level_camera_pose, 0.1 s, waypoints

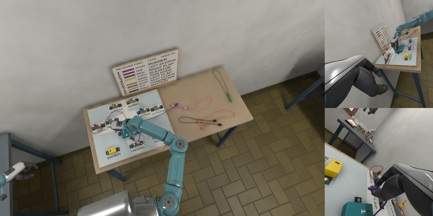R -328 1272 453, -28 96 10, -95 -29 14, 0, tips 16 35 124, 17 55 126, 7 45 62. L -704 1115 163, 30 95 6, -36 17 -92, 15, tips 15 -26 124, 15 -68 125, 7 -44 75. Base. Camera 1356, -2 90 43, 100 2 0
R418818363472596510405471514000t500500500i500500500m500500500 L324779291530595506464517408015t500500500i500500500m500500500 B500500500

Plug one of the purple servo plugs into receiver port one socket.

R419817364475595516404473507000t500511497i502489496m500500501 L324778291530595506465517408015i499500500
